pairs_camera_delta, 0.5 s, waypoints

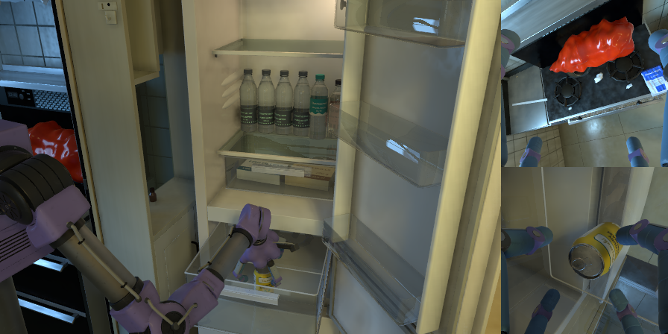R 37 319 1417, 10 63 77, -82 49 -30, 112, tips 0 -66 179, 65 0 179, 0 66 179, -66 0 178. L -999 -424 1535, 14 41 90, 99 -12 -11, 195, tips 0 110 179, 110 0 179, 0 -110 179, -110 0 179. Camera 1674, -2 -92 -39

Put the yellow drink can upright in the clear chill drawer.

R: position x=-43 y=-83 z=-78 rotation rx=-0.1 ry=-0.2 rz=+0.1 grip=+1 thumb thumb_x=+0 thumb_y=+0 thumb_z=+0 index index_x=+0 index_y=+0 index_z=+0 middle middle_x=+0 middle_y=+1 middle_z=+0 ring ring_x=-1 ring_y=+0 ring_z=+0 | L: position x=+0 y=+0 z=+0
